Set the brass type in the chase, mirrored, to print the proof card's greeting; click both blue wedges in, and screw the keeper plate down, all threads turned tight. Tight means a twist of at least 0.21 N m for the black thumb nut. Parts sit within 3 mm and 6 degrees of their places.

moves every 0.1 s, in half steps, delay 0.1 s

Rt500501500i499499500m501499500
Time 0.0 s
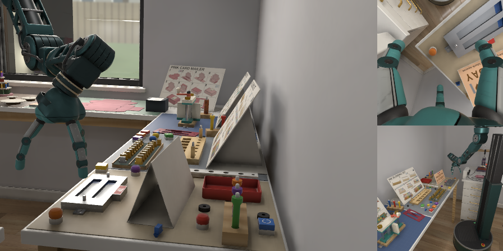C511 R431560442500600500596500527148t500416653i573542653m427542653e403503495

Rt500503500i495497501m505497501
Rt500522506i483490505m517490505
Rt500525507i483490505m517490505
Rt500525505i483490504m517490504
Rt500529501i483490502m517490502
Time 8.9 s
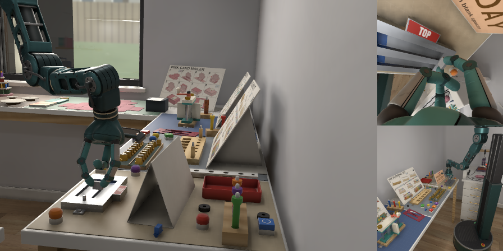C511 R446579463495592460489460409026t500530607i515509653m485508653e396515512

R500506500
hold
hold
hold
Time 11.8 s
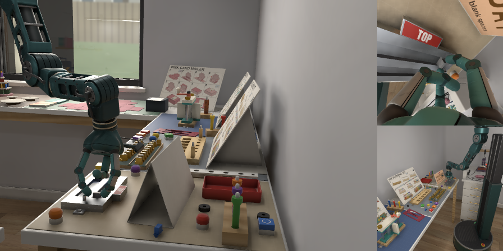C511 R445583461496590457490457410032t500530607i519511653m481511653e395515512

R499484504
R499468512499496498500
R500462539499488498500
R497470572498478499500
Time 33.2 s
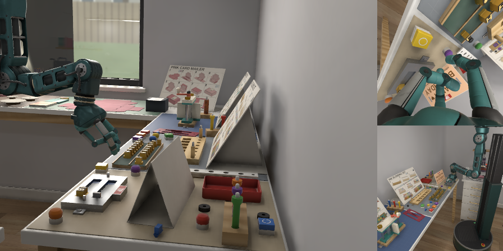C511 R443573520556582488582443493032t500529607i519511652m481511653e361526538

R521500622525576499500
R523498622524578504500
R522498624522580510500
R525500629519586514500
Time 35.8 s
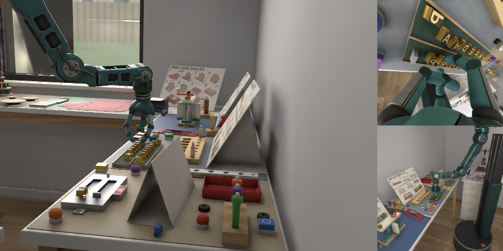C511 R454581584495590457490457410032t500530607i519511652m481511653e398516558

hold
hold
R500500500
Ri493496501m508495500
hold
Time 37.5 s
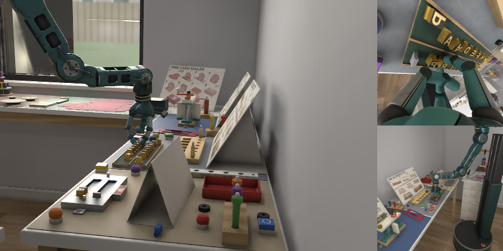C511 R454580584495590458490457410025t500530607i515508655m486508655e398516558

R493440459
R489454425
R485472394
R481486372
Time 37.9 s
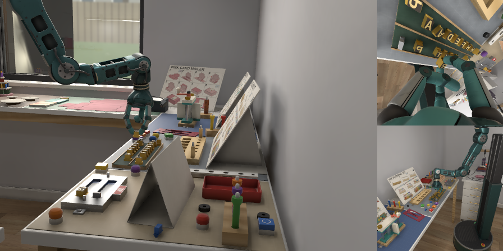C511 R452570573496591458489458410025t500530607i515508655m486508655e393520551

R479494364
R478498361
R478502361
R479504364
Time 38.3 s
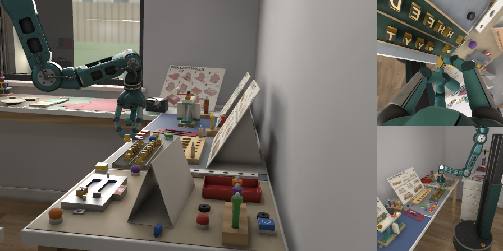C511 R447568545495591459489458410025t500530607i515508655m486508655e384523540

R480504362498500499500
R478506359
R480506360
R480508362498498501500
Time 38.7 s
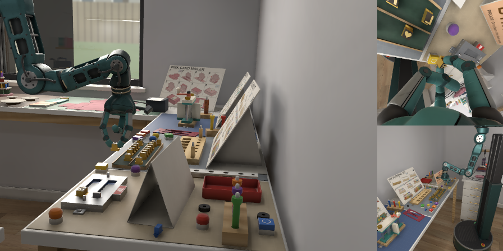C511 R443569517496591459489459410025t500530607i515508655m486508655e380524534

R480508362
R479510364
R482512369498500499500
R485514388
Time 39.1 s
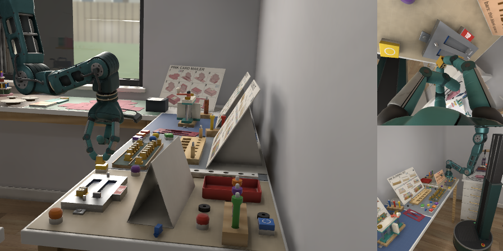C511 R438571489496591459490459410025t500530607i515508655m486508655e382523527

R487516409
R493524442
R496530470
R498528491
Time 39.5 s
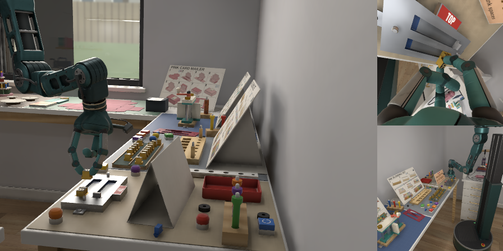C511 R436575472496591459490459410025t500529607i515508655m486508655e385521521

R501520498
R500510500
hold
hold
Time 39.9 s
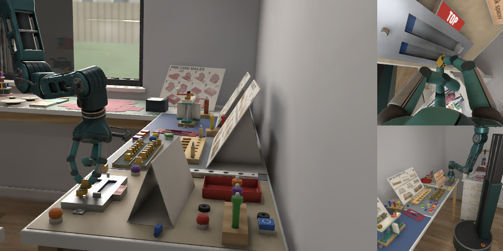C511 R436579472496591458490458410025t500530607i515508655m486508655e385521521

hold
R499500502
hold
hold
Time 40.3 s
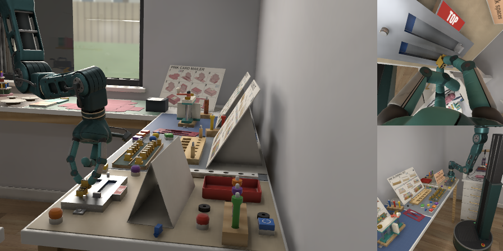C511 R436579472496591458490458410025t500530607i515508655m486508655e385521521

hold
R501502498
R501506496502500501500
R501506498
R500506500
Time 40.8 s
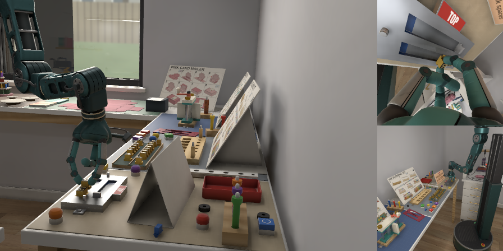C511 R436580471496591459490459410025t500530607i515508655m486508655e385521520

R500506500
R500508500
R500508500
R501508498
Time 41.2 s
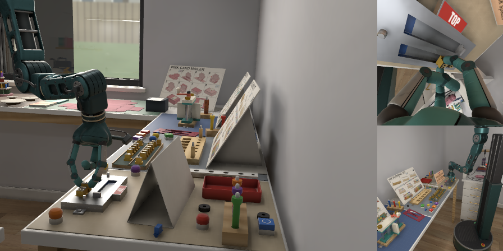C511 R436581471496591459490459409025t500530607i515508655m486508655e385521520

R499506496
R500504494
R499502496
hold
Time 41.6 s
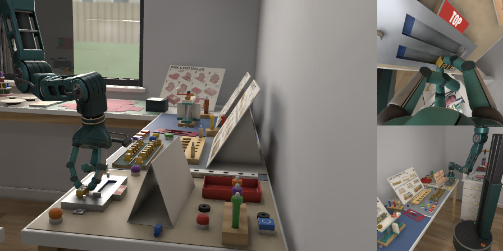C511 R436583471496591459490459409025t500529607i515508655m486508655e385521520

hold
Ri502501500m498501500
Ri504502500m496502500
Ri505503500m495503500
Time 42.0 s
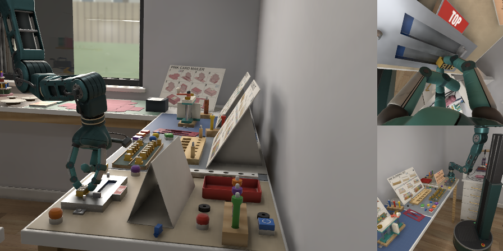C511 R436583471496591459490459409028t500530607i517510655m484509655e385521520

hold
Ri501500500m499500500
Ri499500499m501500499
Ri499499498m501499498
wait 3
Rm499501500
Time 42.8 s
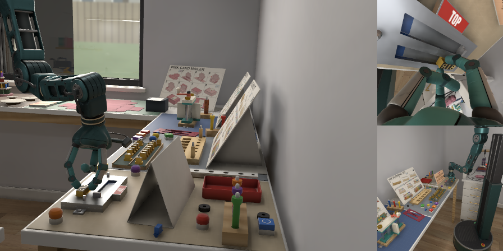C511 R436583471496591459490459409031t500530607i518510653m482510653e385521520

hold
R500498500
R501484502
R501468511
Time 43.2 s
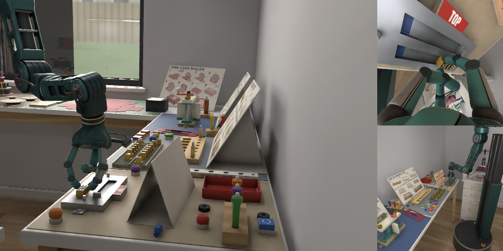C511 R436581471496591459490459409031t500530607i518511653m481511653e385521520

R506464537
R511470567
R516480602499500502500
R518486625
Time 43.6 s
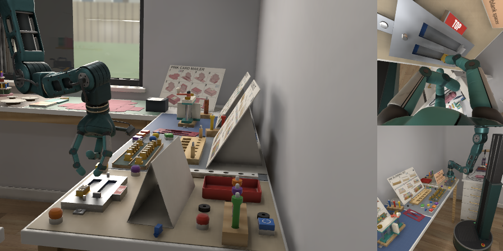C511 R438575483496591459490458410031t500530607i518511653m481511653e383523526

R521492636
R521494636
R522496639
R522496639
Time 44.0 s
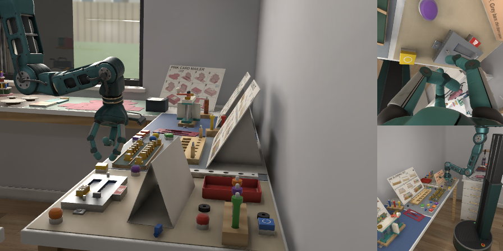C511 R442573511495591458490458410031t500530607i518511653m481511653e380524534

R522496639
R522496639
R522498639
R524498639
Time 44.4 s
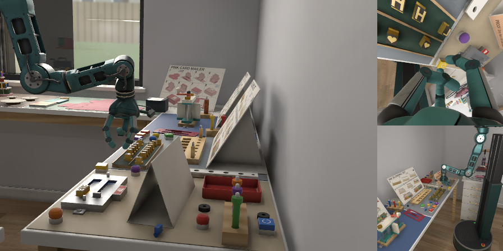C511 R447573540495590458490457410031t500529607i518511653m481511653e383523540

R522500639
R521502634
R519504619
R517506598
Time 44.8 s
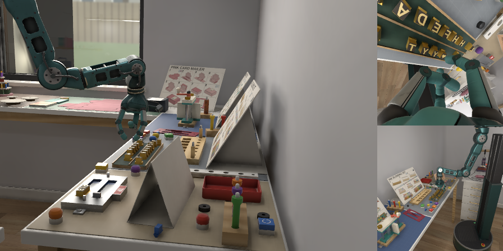C511 R451573567495590457490457410031t500530607i518511653m481511653e392520550

R513512568
R507518541
R504520518
R502518507
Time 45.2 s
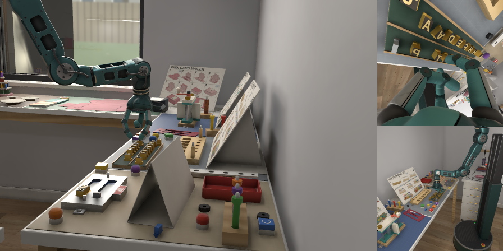C511 R453576577495591458490457410031t500530607i518511653m481511653e395518554

R502510501
R500502500500500500500
R500500500
hold
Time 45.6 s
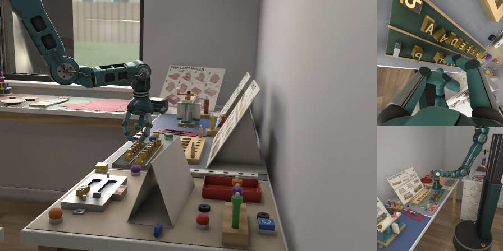C511 R453577577495591458490458410031t500530607i518511653m481511653e396518554

hold
hold
R500510500
R500522500500502500500
R500526500
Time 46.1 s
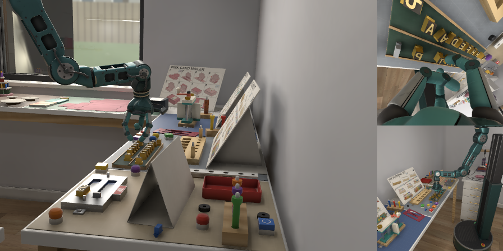C511 R453579577495591458490458410031t500530607i518511653m481511653e396518555

R500522500
hold
R500504500
hold
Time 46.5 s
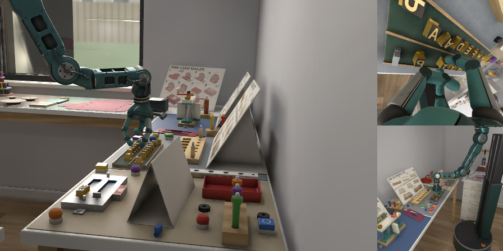C511 R453583577495591458489458410031t500529607i518511653m481511653e396518555

hold
Ri492496500m508495500
hold
hold
Ri492495498m510494497
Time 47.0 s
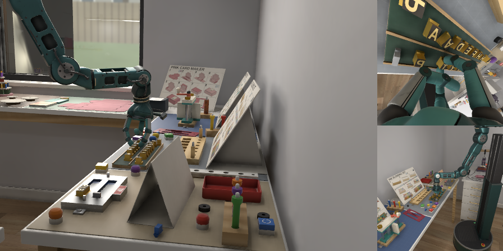C511 R453582577495591458489458410027t500530607i515509654m484509655e396518555

Ri488493496m512493496
Ri487493495
Ri485491493
Ri485491492
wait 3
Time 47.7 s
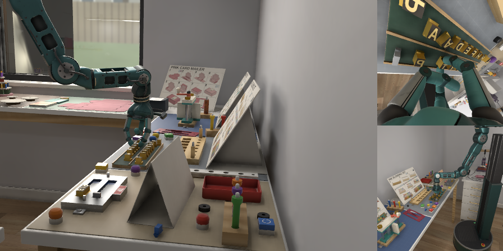C511 R453582577495591458489458410025t500530607i514508655m485509655e396518555

R501482498
R500460494
R498444479
R491440456
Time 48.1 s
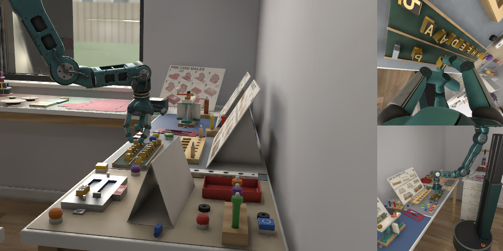C511 R453575575495591458489458410025t500530607i513507654m484509656e395518554

R487454420
R483472388500500500500
R479488366
R478496359
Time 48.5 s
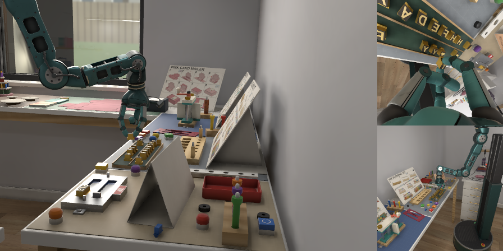C511 R449569555495591459489459409025t500530607i513507654m484509656e388522545

R476502359
R477504357
R479504357
R479506357
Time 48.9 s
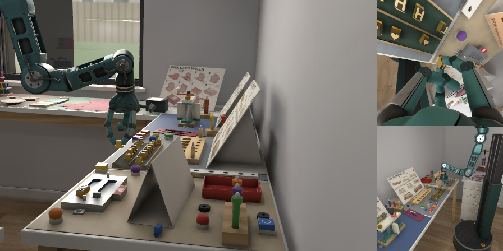C511 R445569526495591459489459409025t500530607i513507654m484509656e381524537

R479506357
R477508357
R478510359
R482514362
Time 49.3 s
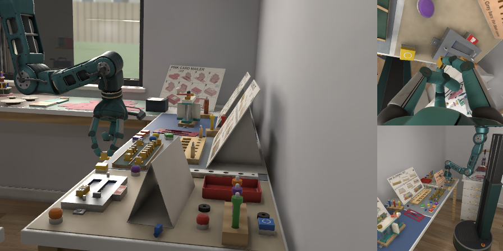C511 R440571497495591460489459409025t500529607i513507654m484509656e381524530

R483514379
R487516403498500499500
R490524437
R495530465
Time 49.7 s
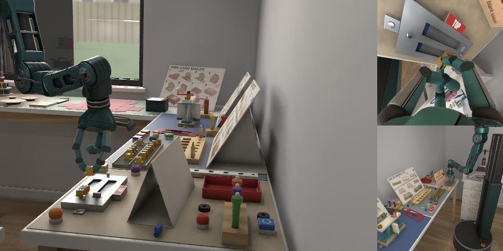C511 R437574476496591459489459409025t500530607i513507654m484509656e384522523

R499530489
R501522498
hold
hold
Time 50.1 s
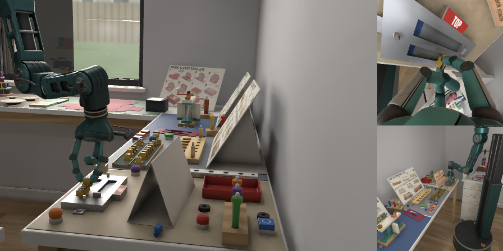C511 R436579475495591459489459410025t500530607i513507654m484509656e384522522

R500500500
hold
hold
hold
R504502499503514505500
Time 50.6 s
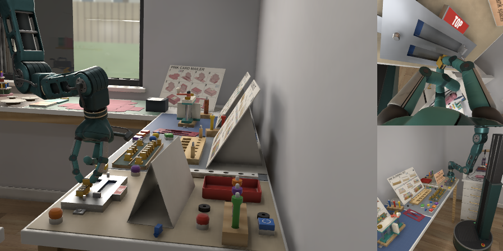C511 R436579475496591459489459410025t500530607i513507654m484509656e384522522

R509504496504524509500
R509504496504520509500
R502506499
R500508500
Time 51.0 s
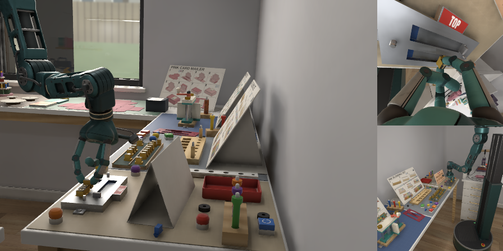C511 R437580475486591462480460411025t500530607i513507654m484509656e389520520

R498508499
R498506499
R500508500
R501508498
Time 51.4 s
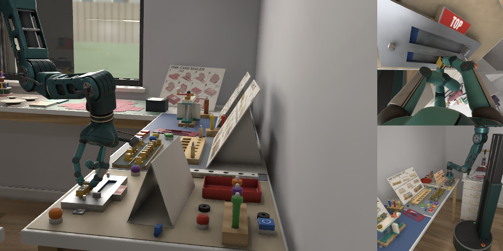C511 R437582474486591462480460411025t500529607i513507654m484509656e389520519

R501504496
hold
hold
hold
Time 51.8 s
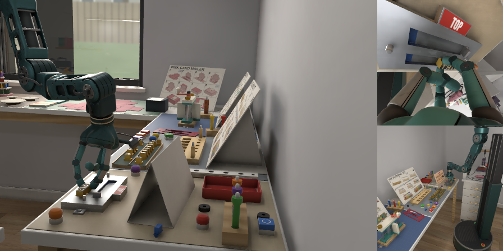C511 R437582474486591462480460411025t500530607i513507654m484510656e389520519

hold
R500500500i504502500m498501500
Ri507504500m496502500
Ri508505500m495503500
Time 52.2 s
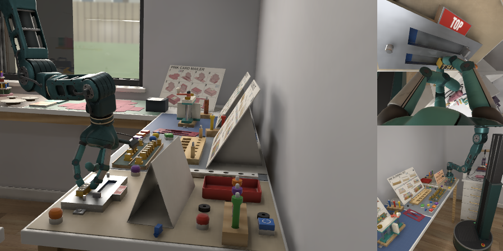C511 R437583474486591462480460411029t500530607i515509654m482511656e389520519

Ri508504500
Ri501501500m499501499
Ri498499499m500500498
Rm499500498
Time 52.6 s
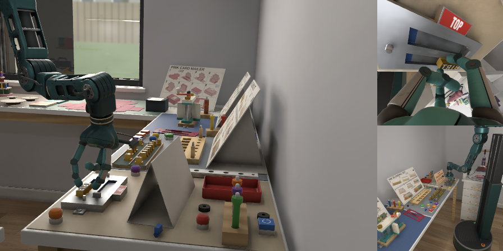C511 R437582474486591462480460411034t500530607i520512654m479512655e389520519

Rm499501498
Rm499501498
Ri500500499
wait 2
Rm503498500
hold
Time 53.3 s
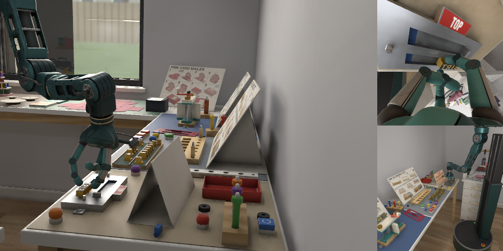C511 R437582474486591462480460411034t500530607i518511652m479512653e389520519

hold
hold
hold
hold
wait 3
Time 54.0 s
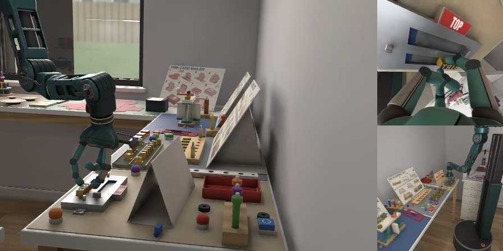C511 R437582474486591462480460411032t500530607i519511652m481511653e389520519

R501482504
R503466511
R512462541499498498500
R524470573
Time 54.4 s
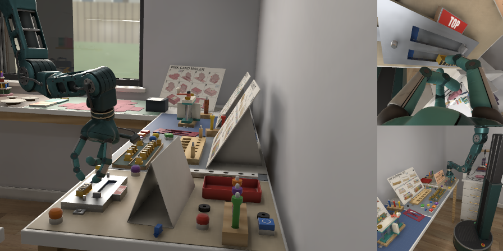C511 R439577477487591462480460411032t500530607i519511652m481511653e388520521

R533480608498496499500
R542488628498494499500
R543494638501494498500
R545494641501494498500
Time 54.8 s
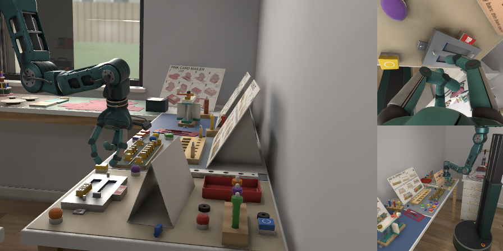C511 R447574502489591460483458411032t500530607i519511652m481511653e388522530

R543494640501494498500
R545494641499494496500
R545496639501494496500
R546500637501494498500
